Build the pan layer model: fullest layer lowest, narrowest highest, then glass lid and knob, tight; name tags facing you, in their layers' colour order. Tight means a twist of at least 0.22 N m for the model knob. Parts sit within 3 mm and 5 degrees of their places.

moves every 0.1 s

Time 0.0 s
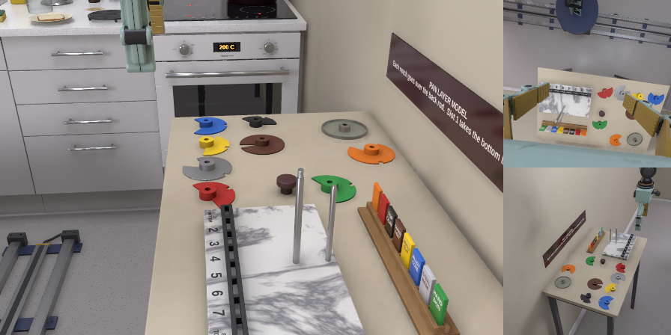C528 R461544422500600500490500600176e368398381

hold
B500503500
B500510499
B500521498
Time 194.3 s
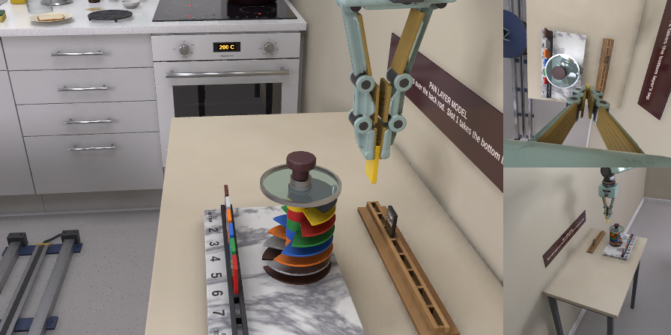C528 R531560391502600500600498510004e419438413

R448484477
R447500476
R449512476500500502500
R457529480
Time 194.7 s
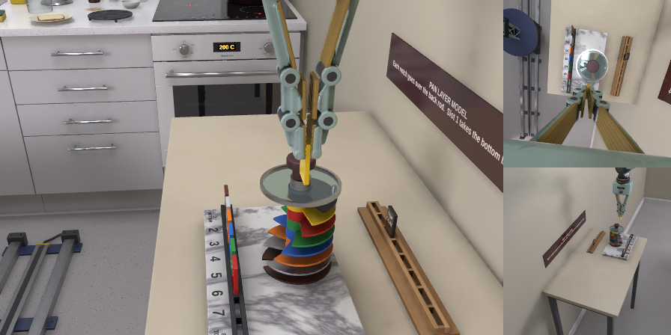C528 R509559381502600500599498510004e404424409

R464542483
R471551486499499502500
R473554488
R480553492
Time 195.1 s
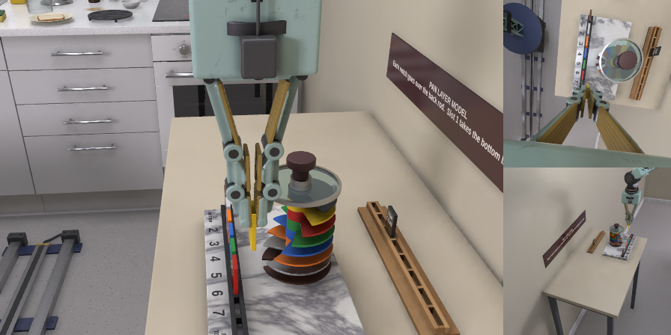C528 R495579375500600500599500511004e403425404

R488551495
R494539497
R498526499
R499511500
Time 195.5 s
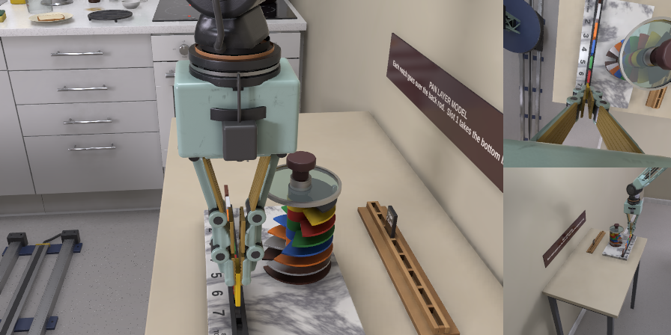C528 R491596373500600500599500511004e409432401

hold
R500500500
hold
hold
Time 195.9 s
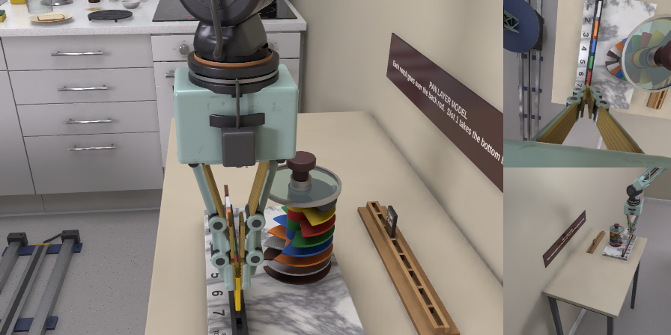C528 R491597373500600500599500511004e410432401

R500502500
R500503500
R500505500
R499504500
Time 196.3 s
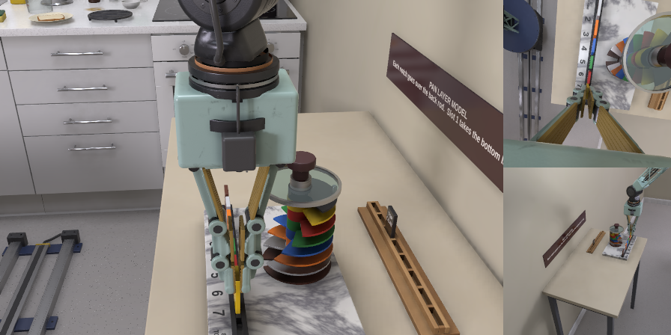C528 R491599373500600500599500511004e410433400

R500505500
R500504500
R500504500
R500504500
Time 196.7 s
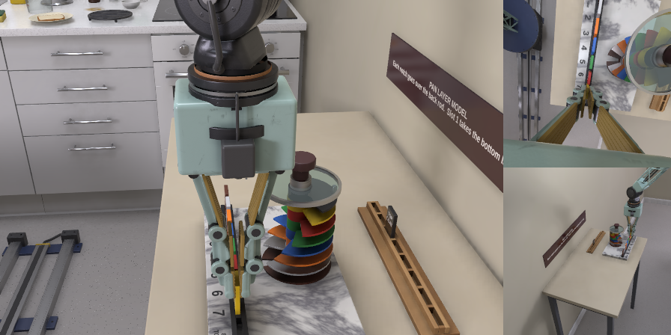C528 R491600373500600500599500511004e411433400

hold
hold
hold
hold
R500500500500500500510
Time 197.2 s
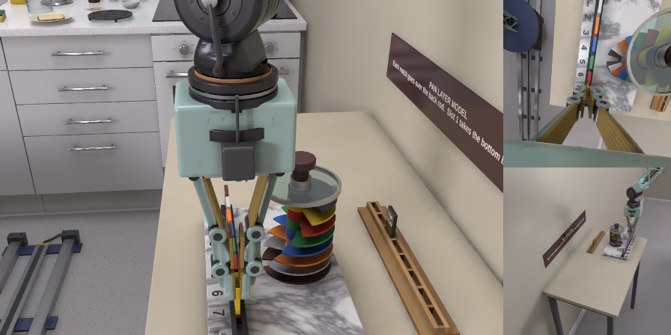C528 R491601373500600500599500511004e411434400

R500500500500500500508
hold
hold
R500498500
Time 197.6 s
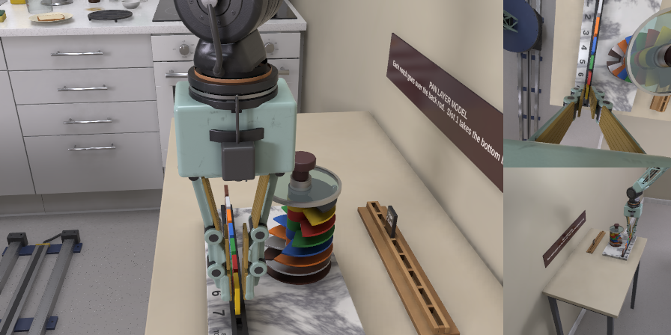C528 R491601373500600500599500511014e411434400

R500490500
R501480500500500500506
R506475499
R513479498
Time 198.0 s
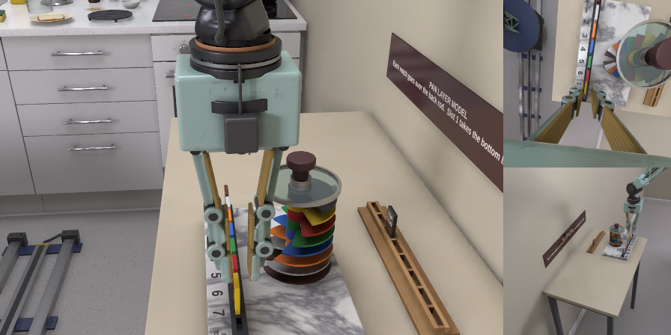C528 R493593373501600500599499511020e408431401

R528489497
R542496496
R553502498
R559503503
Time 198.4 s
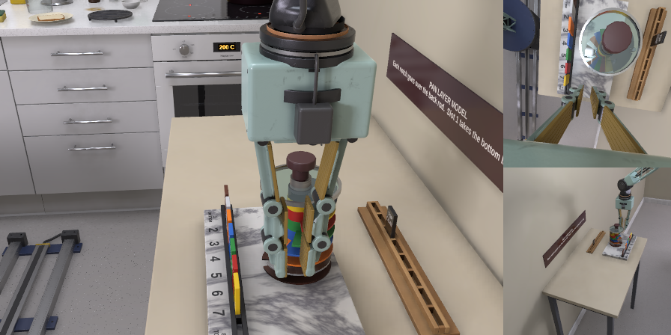C528 R511590372499600500599501511020e416439401

R559503513
R556503524
R548502536
R541502546
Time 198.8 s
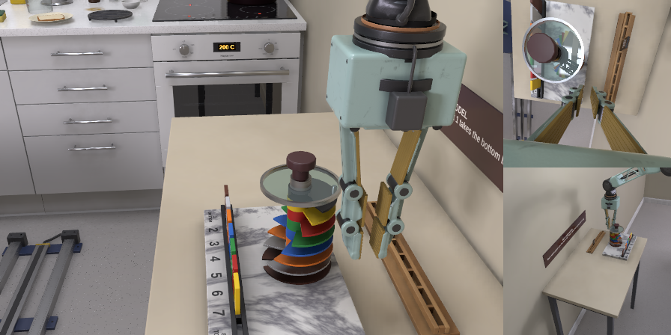C528 R534591384498600500599502511020e430454406

R533502553500501498500
R528502556
R525502556500500498500
R522502554
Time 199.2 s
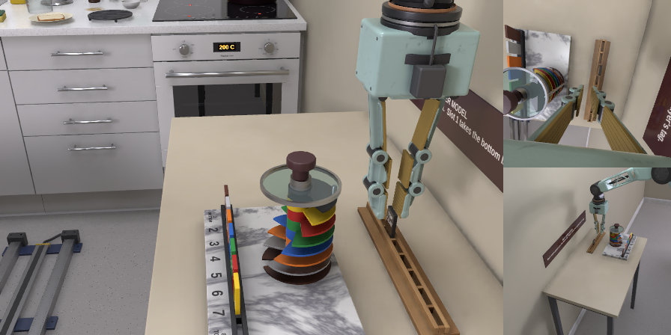C528 R545591407499600499599501510020e437461419

R518504544
R513506531
R507511516
R503515507
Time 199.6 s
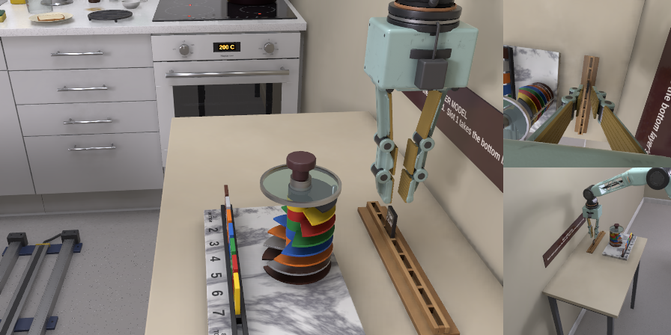C528 R550595419499600499599501510020e441466427

R500511501
hold
hold
hold
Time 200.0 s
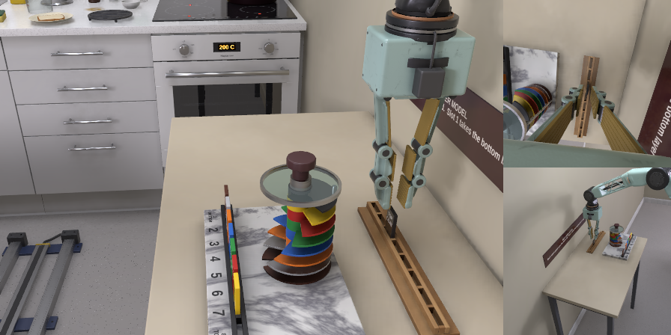C528 R550597419500600500599500510020e442466427

R501508500
R501516500500501500500
R501520500
R500517500
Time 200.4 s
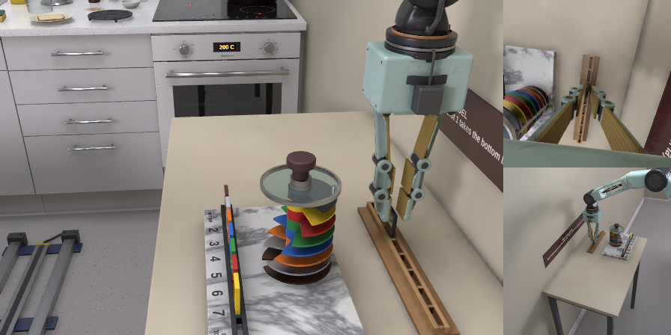C528 R550603419499600500600501509020e443469427

R500510500
R500504500
hold
R500499500500500500480
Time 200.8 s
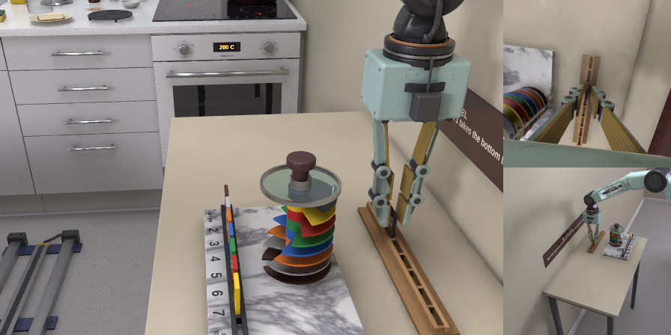C528 R550605419500600500600500509020e444470427

hold
hold
hold
hold
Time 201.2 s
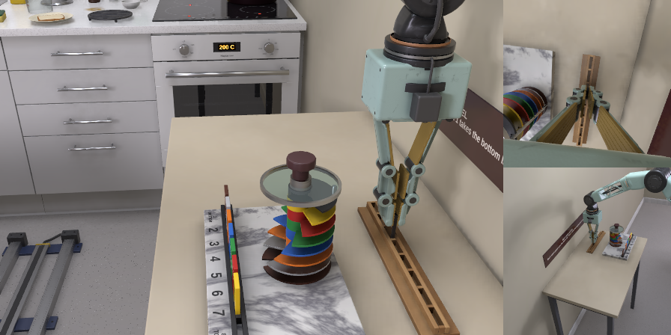C528 R550605419499600500600501509005e444470427

hold
hold
hold
R500488500
R500476500
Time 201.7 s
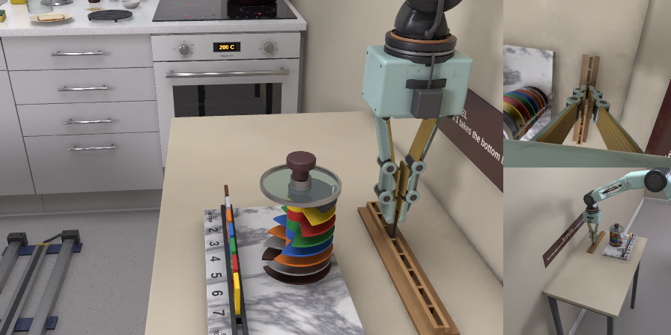C528 R550602419500600500600500509004e443469427

R499464499
R498463496
R494472486
R489484473
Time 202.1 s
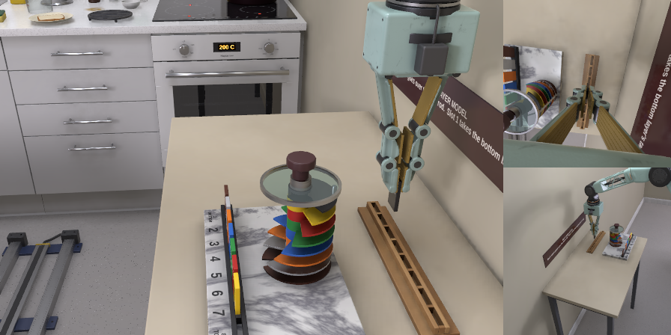C528 R548588415500600499600500509004e439462426

R483495458
R478497447
R475498442
R473499442500499500500
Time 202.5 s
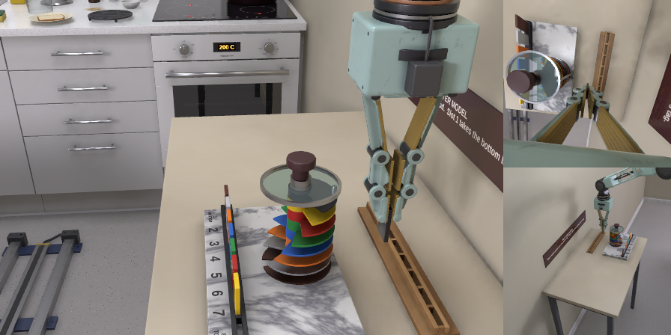C528 R541587395500600501600500509004e433456413

R466497446
R459498452
R450498462
R444497470
